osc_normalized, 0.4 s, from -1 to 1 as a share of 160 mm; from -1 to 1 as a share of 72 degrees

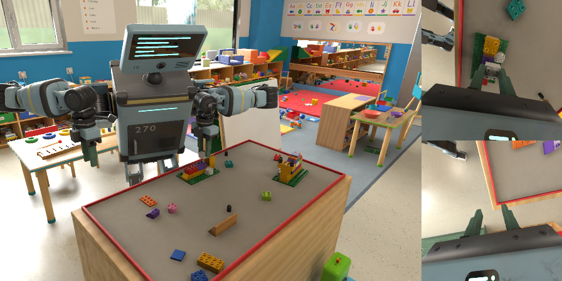R 449 -289 167, 1 0 -100, 92 39 0, 42. L 393 135 107, 0 0 -100, 92 39 0, 30. Base. Camera 1383 -243 598, -85 35 -38, 37 93 2

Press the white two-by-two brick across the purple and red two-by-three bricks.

[0.000, 0.000, 0.000, 0.000, 0.000, 0.000, 0.23, 0.012, -0.189, -0.118, -0.001, 0.001, -0.010, 1.00, 0.000, 0.000, 0.000]
